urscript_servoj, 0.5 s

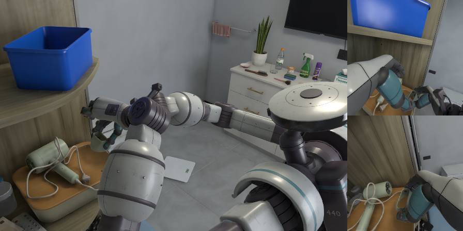R joints 112 3 -66 98 -138 75 -71, 712 367 146, 5 73 -68, 100 -8 -1, 67, tips 22 14 154, 30 101 155, 6 103 154. L joints 77 81 -1 134 -117 85 -86, 599 391 304, 63 -36 -69, -69 -67 -28, 87, tips 21 -4 153, 30 -112 155, 6 -112 154. Torso joints 387. Camera -127 819 781, 62 -61 -49, -69 -72 3
servoj([1.9617, 0.0598, -1.1561, 1.7061, -2.4107, 1.3126, -1.2372]) # right
rq_move(111) # right
set_thumb([0.022, 0.014, 0.154]) # right
set_index([0.030, 0.101, 0.155]) # right
set_middle([0.006, 0.103, 0.154]) # right
servoj([1.3484, 1.4102, -0.0203, 2.3355, -2.0359, 1.4782, -1.5015]) # left
rq_move(68) # left
set_thumb([0.021, -0.004, 0.153]) # left
set_index([0.030, -0.112, 0.155]) # left
set_middle([0.006, -0.112, 0.154]) # left
set_torso([0.387])

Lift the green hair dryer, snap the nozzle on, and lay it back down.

servoj([1.9482, 0.1829, -1.0950, 1.7506, -2.3607, 1.2567, -1.1033]) # right
rq_move(142) # right
set_thumb([0.026, 0.070, 0.136]) # right
set_index([0.029, 0.063, 0.146]) # right
set_middle([0.007, 0.082, 0.150]) # right
servoj([1.4191, 1.3150, -0.2499, 2.1854, -2.2218, 1.3857, -1.9200]) # left
rq_move(67) # left
